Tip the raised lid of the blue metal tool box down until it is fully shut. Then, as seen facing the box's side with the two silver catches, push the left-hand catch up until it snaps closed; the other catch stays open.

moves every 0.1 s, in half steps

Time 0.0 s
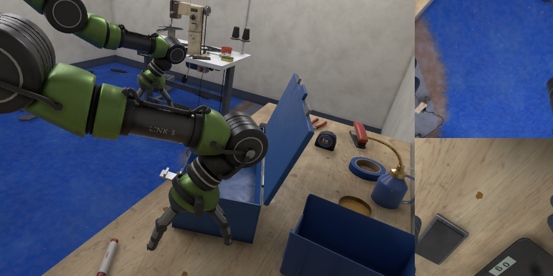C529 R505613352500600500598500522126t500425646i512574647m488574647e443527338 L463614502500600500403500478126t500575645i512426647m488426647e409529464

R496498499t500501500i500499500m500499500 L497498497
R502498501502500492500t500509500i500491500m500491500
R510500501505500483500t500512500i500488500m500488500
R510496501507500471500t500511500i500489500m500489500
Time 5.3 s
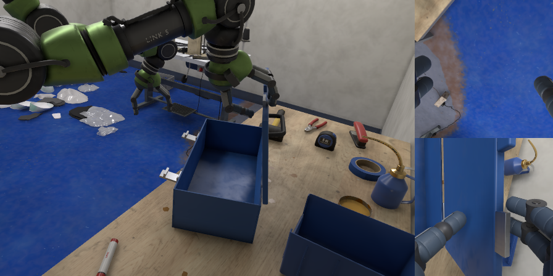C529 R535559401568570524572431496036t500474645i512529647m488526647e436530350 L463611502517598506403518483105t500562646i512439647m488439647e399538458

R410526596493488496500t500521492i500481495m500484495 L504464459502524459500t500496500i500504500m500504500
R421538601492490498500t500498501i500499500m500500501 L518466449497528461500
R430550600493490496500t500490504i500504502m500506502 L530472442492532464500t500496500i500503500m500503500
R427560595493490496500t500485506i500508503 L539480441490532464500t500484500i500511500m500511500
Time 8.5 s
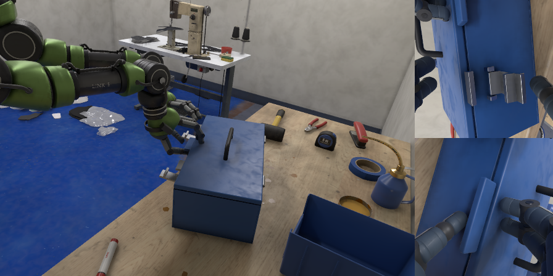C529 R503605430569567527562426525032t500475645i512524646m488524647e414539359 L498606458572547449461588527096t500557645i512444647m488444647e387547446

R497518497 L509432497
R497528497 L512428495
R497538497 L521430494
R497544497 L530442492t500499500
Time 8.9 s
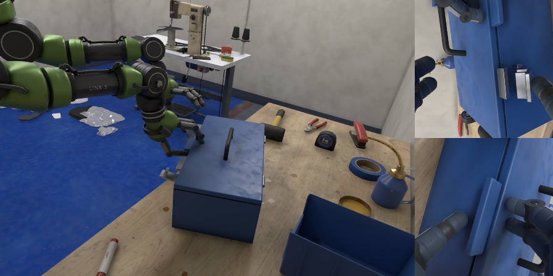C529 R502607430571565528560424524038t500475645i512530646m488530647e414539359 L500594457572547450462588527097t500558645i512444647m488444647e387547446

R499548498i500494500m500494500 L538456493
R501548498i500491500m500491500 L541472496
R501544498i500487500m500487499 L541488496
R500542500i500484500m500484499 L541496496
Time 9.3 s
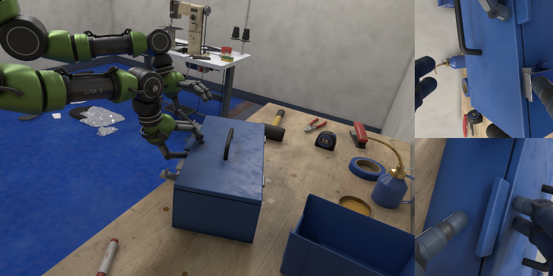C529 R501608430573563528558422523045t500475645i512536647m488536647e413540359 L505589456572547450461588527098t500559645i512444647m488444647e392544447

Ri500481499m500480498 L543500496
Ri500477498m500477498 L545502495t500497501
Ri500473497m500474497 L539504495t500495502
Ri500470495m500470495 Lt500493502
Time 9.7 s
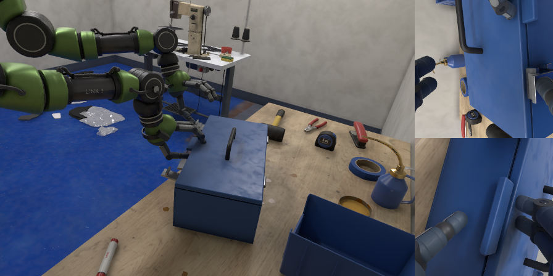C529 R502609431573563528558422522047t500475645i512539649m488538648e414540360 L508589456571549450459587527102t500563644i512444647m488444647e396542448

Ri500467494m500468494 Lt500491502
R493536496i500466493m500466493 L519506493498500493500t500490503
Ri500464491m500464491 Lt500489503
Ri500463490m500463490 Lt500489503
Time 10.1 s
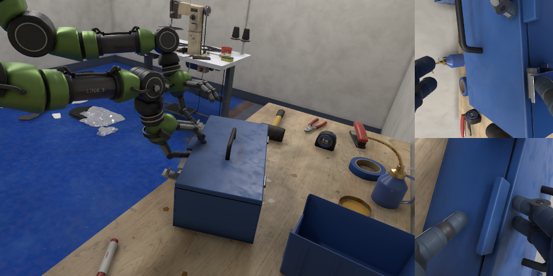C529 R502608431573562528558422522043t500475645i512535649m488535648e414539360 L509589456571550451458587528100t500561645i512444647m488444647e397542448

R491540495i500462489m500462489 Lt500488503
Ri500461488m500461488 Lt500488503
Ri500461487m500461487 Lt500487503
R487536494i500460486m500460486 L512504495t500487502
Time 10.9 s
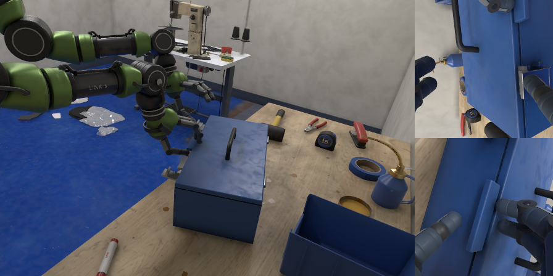C529 R501605431571565528560424524036t500466645i512518643m488519644e413540359 L505590458572548450460588527087t500548647i512444647m488444647e393545447

R412474486i500490495m500490495 L403492529t500498500
R395462482t500497500i500513504m500495497 L400488534t500508499
R390446477i500525507m500515504 L405486536t500510498
R398444471i500525506m500524506 L418486536
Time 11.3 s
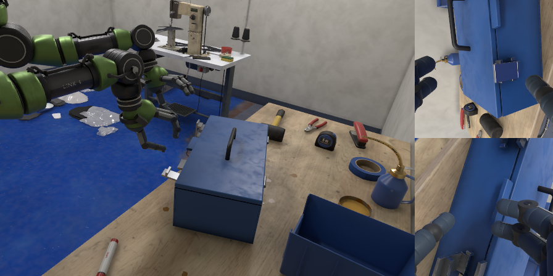C529 R485599429569567527562426525044t500461645i512525645m488518642e403546353 L489588463573547450461588527093t500554646i512444647m488444647e380549445

R417446470i500517503m500523506 L436488533
R438458477m500515503 L457490524
R465474485 L475494513t500501500
Ri500502500
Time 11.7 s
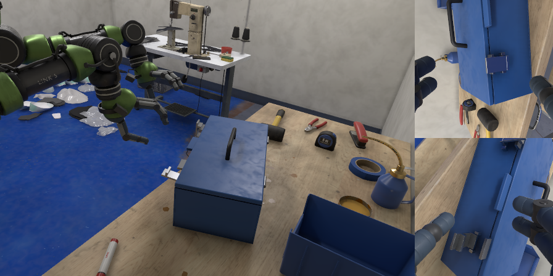C529 R476593426569567527562426525059t500461645i512537647m488537647e396550346 L482587467573547450462588527095t500557645i512444647m488444647e375551445

hold
hold
hold
hold
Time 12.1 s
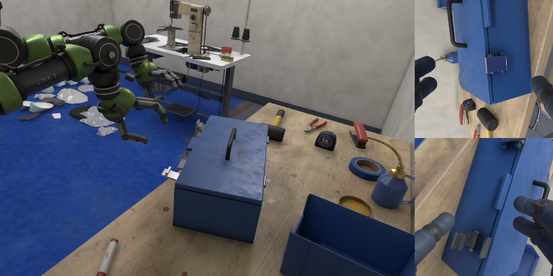C529 R475592426569567527562426525060t500461645i512538646m488537647e395550346 L482587468573547450461588527096t500557645i512444647m488444647e375551445

hold
hold
hold
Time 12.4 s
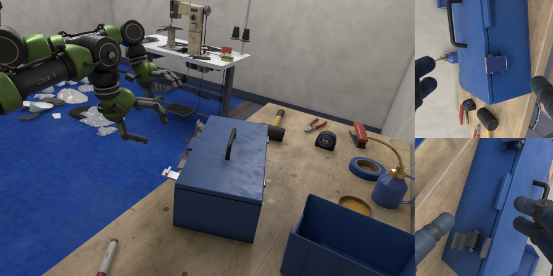C529 R475592426569567527562426525060t500461645i512538646m488537647e395550346 L482587468573547450461588527096t500557645i512444647m488444647e375551445

hold
hold
hold
hold
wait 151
done
